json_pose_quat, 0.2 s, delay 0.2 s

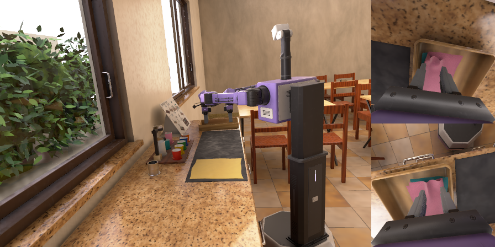R 532 112 68, 1 -1 -100, -83 55 -1, 36. L 640 274 68, 1 -1 -100, 84 -55 2, 36. Base. Camera -1177 1231 543, 90 -38 -23, -41 -91 -10
{"right": {"position": [0.532, 0.112, 0.068], "rotation": [0.003, -0.473, 0.881, -0.005], "gripper": 0.036}, "left": {"position": [0.640, 0.274, 0.068], "rotation": [0.009, 0.880, 0.475, 0.003], "gripper": 0.036}, "base": [0.000, 0.000, 0.000]}

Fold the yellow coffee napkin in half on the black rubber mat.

{"right": {"position": [0.530, 0.110, 0.072], "rotation": [0.002, -0.473, 0.881, -0.006]}, "left": {"position": [0.638, 0.272, 0.071]}}
